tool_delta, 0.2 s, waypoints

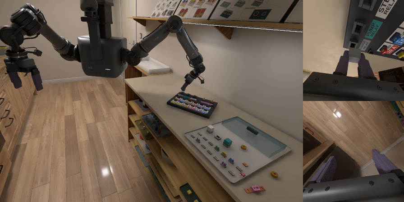R -536 292 635, 0 100 0, 99 0 -13, 94. L 288 487 1164, -39 89 22, -49 0 -87, 27. Base. Camera 572, 2 47 88, 100 -5 0

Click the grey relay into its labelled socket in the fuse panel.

R500500500 L499494508504500507473
